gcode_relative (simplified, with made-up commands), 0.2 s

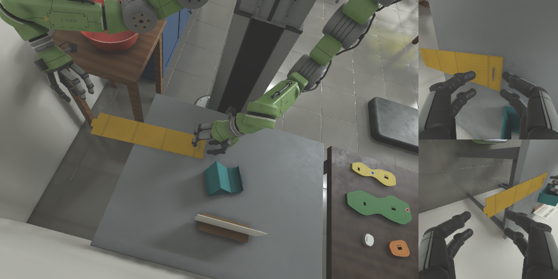R 412 -550 86, 34 54 -77, 0 82 57, 60, tips 18 -38 147, 18 38 147, -18 38 147, -18 -38 147. L 438 -113 47, 8 -48 -87, -3 87 -48, 46, tips 19 32 147, 18 -31 146, -18 -31 146, -18 31 146. Base. Camera 789 -137 776, -45 5 -89, -23 96 17

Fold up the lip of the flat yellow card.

T1 G91 G1 X2.7 Y3.4 Z-4.6
T2 G91 G1 X0.1 Y-0.1 Z-0.7 A0.0 B0.0 C0.0 S46.2
